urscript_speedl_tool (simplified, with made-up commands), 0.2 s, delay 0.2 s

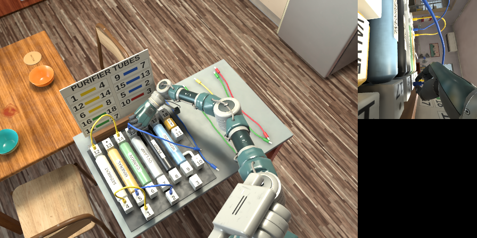R -209 1227 672, -76 64 -8, -15 -30 -94, 0, tips 7 43 120, 16 67 127, 6 45 62, -10 43 56, -22 42 51. Base. Camera 2092, 0 87 50, 100 1 0

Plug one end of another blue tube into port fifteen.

speedl(in_tool([-0.010, 0.002, -0.008, 0.00, 0.00, 0.00]), a=5)
rq_move(226)
set_thumb([0.028, -0.073, 0.015])
set_index([-0.003, -0.012, -0.007])
set_middle([0.000, -0.011, 0.032])
set_ring([0.002, -0.002, 0.018])
set_little([0.002, -0.006, 0.024])
set_base([0.000, 0.000, 0.01])
